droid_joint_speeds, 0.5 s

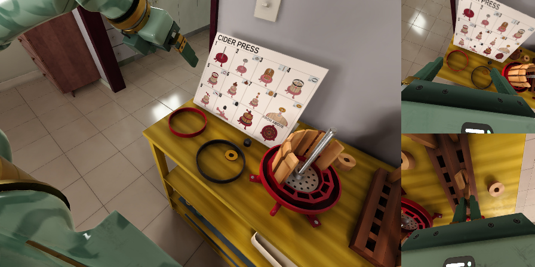R joints 95 52 -93 91 -123 101 16, 531 -310 926, 0 1 -100, -15 -99 -1, 10. L joints 101 80 -65 134 -135 103 21, 456 329 1131, 63 0 -77, -1 -100 0, 110. Torso joints 298. Base. Camera 147 43 1331, 55 37 -75, 55 -83 0

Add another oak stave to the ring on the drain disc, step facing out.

[0.08, 0.00, 0.00, 0.01, 0.01, 0.08, -0.07, 1.00, 0.00, 0.00, 0.00, 0.00, 0.00, 0.00, 0.00, 0.00, 0.000, 0.000, 0.000, 0.000]
